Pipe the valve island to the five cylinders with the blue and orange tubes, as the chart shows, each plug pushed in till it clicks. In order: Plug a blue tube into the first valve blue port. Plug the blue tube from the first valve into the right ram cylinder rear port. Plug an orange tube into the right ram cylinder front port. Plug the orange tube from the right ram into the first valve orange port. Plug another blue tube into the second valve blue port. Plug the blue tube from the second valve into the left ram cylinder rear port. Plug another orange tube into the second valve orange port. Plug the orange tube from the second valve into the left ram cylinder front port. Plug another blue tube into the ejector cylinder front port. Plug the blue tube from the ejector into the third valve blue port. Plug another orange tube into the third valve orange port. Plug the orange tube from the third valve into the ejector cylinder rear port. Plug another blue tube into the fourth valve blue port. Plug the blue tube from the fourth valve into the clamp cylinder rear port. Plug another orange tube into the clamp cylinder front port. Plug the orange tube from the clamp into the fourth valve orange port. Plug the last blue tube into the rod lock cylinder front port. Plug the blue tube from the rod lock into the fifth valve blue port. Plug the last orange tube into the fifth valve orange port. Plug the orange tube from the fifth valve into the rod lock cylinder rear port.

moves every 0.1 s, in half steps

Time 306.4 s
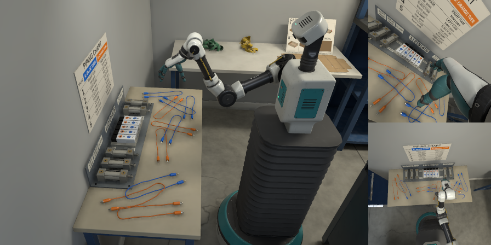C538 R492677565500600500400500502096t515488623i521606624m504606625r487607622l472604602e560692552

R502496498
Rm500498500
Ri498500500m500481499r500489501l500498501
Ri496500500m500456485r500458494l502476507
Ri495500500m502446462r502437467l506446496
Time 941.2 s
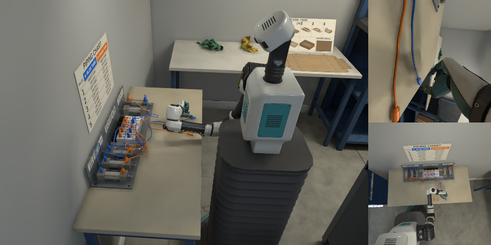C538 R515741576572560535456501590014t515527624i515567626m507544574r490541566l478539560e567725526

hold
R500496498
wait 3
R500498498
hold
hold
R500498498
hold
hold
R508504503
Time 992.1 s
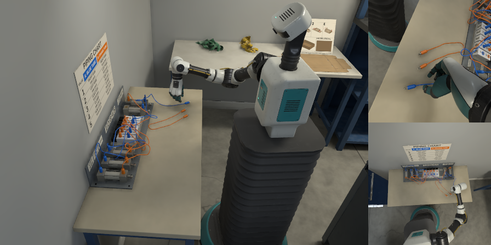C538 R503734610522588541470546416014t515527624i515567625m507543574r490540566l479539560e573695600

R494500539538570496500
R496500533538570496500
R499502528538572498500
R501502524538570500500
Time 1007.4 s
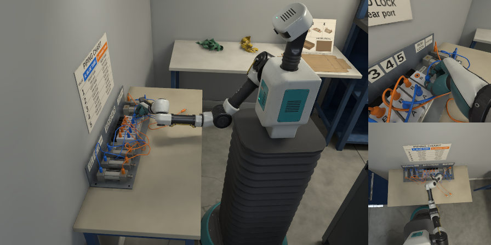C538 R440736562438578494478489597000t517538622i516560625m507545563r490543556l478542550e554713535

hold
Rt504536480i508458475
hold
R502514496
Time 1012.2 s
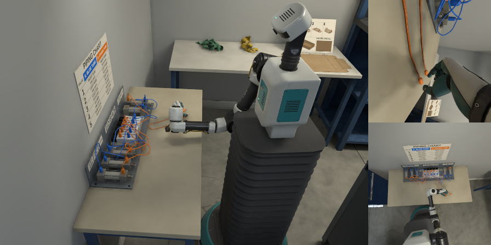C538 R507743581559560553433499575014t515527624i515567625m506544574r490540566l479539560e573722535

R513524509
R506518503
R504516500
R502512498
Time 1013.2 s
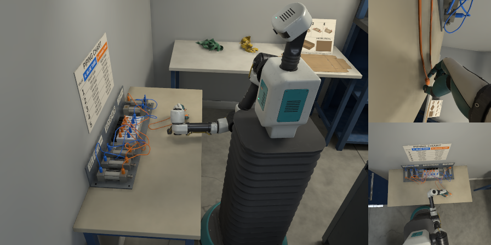C538 R509749583559561553433500575013t514528624i515566625m506544574r490540566l479539560e575723537

Rt501505500i501495500
Rt501505500i501495500
Rt500505500i500495500
Rt500505500i500494500
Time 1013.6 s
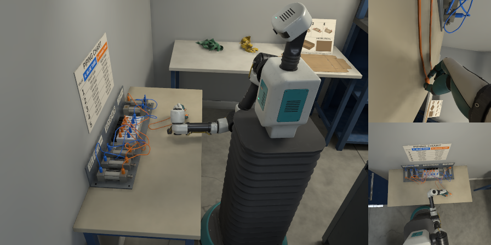C538 R509749583559561553433500575004t515534625i515561626m506544574r490540566l479539560e575723537

Rt500504499i500495499
Rt501512496i502488495m500500498r500500498l500500498
Rt503519492i504480491m500500497r500500497
Rt501512496i502488496m500500497r500500497l501500497
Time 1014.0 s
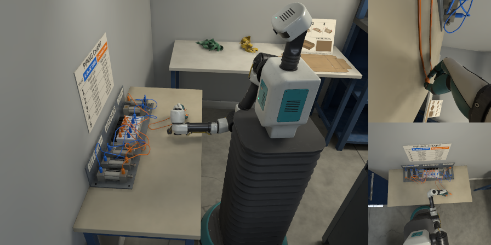C538 R509749583559561553433500575001t515535624i516559625m506544572r490540564l479539558e575723537

Rm500500497r500500497
Rt502513495i502486495m500500497r500500497l501501497
Rt502510497i502489496m500500497r500500497
Rm500500497r500500497l500500498
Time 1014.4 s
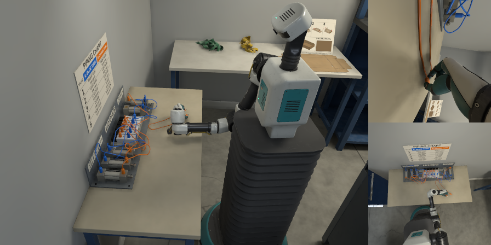C538 R509749583559561553433500575002t515535624i516559626m506544569r490540560l479540555e575723537

Rt501513496i502487495m500500497r500501497l500500498
Rt501515495i502485495m500500497l500500498
R500490498i502486495m500500497l500501498
R498478498496502504500t502510497i502490497m500500497r499501498
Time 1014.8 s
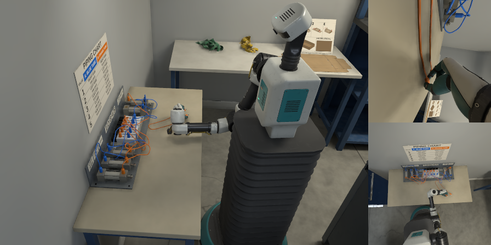C538 R509748583559561553433500575002t515535624i516558625m507544565r490541557l479540552e575723537

R494460497491502511500m500501498l500501499
R490442497486502518500r500501499l500501499
R483436496481502524500r500502499
R481438496477504529500
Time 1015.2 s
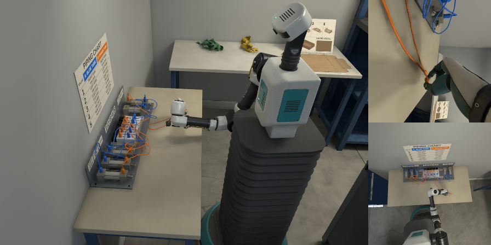C538 R506740582553571546435500576003t516535624i516559626m507545563r490542556l478541551e573722538

R477446494475504531500
R477452494473504531500
R475456493473504531500
R473454493475506531500
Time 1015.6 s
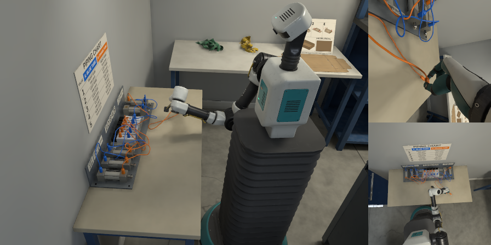C538 R501731581537588530437500577003t516535624i516559626m507545563r490543555l478542551e570721541

R469454491475506531500
R465452490475504531500
R460450488475504533500
R456448485475506533500
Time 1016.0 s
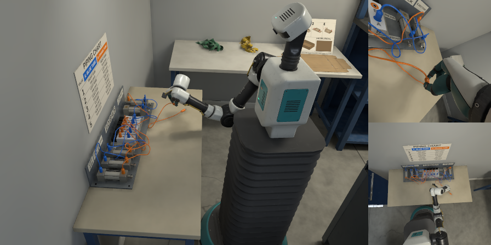C538 R493723578517598513439500579003t516535624i516559626m507545563r490543555l478542551e565719546

R454448483475508533500
R452448483477506533500
R450448483477506533500
R446450482478508535500
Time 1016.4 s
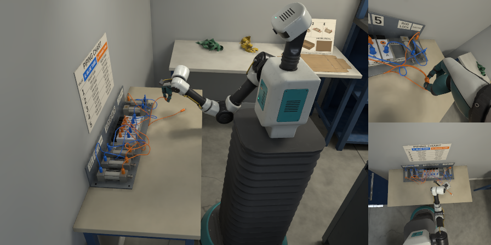C538 R482713575495600497443500582003t516535624i516559626m507545563r490543555l478542551e559716549

R438458481478508535500
R425466480480510534500
R415476479481512532500t501512496i501489496
R407486478483512530500t502514495i502486495
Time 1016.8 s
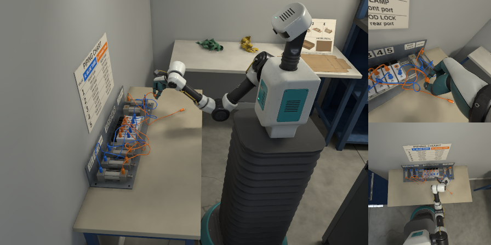C538 R466706571472595484449500586002t516535624i516559626m507545563r490543555l478542551e553712549

R403496479485512528500t502516494i502484493
R401500479487512526500t502519493i503482492
R403510479489512525500t503521492i504480491
R405522482491512525500t503523491i504478491
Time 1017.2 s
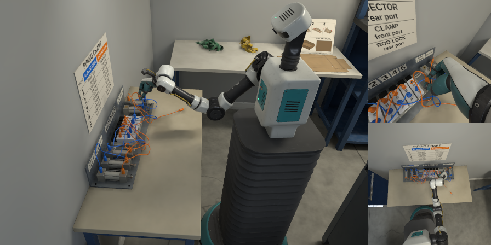C538 R446706567455586478456500590002t516535624i516558625m507545563r490543555l478542551e546708544

R418544485492512521500
R434566489494510517500i502478490
R455578493497506510500
R475576497499504506500
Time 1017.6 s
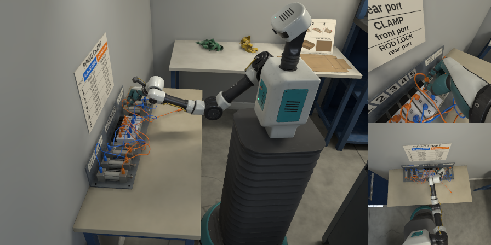C538 R431718565444580477462500593001t516535624i517558625m507545563r490543555l478542551e544705542

R490560497
R500542498
R502522498t502516494i501484494
Rt501510497i501489497m500500499
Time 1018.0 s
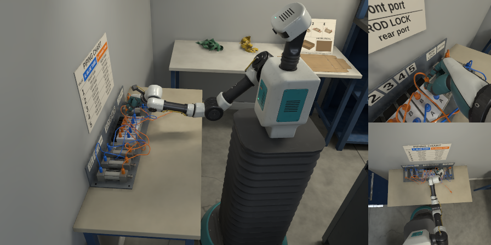C538 R429728565443579477463500593002t516535624i516558625m507545563r490543555l478542551e545706541

hold
Rt501511497i502488496
hold
hold
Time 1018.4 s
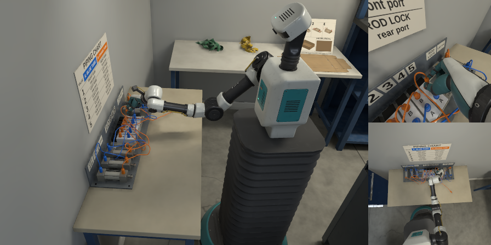C538 R429728565443579478463500593002t515534624i516558626m507545562r490543555l478542551e545706541

hold
hold
hold
hold
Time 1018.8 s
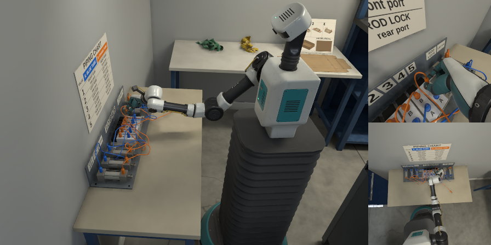C538 R429728565443579478463500593003t515534624i516558626m507545562r490543555l478542551e545706541

hold
hold
hold
hold
hold
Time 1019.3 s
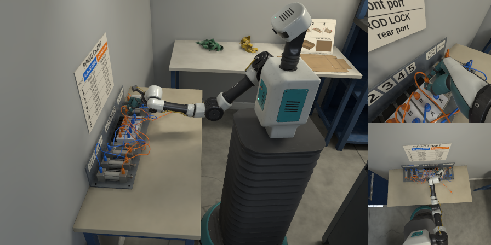C538 R429728565443579478463500593003t515534624i516558626m507545562r490543555l478542551e545706541

R502500496502500504500
R499504494503500508500
R499508492503500508500
R499506492503500508500
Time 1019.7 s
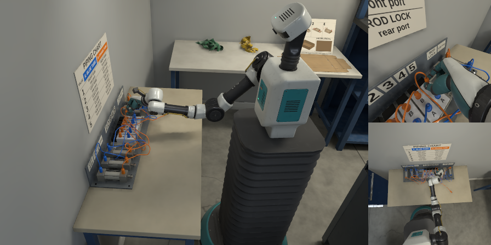C538 R429730564440577479463497593003t515534624i516558626m507545562r490543555l478542551e546707541

R501506494
R502506496
R502508498
R502508498
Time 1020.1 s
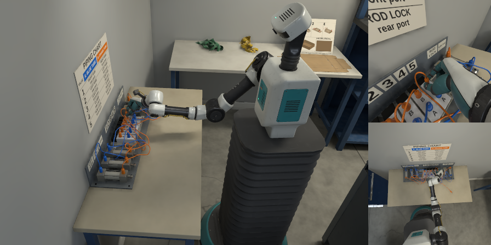C538 R429731564439576479463496593003t515534624i516558626m507545562r490543555l478542551e547708541

R504508498
R502496498t501515495i502486495m500500501
Rt501516495i503485495
hold
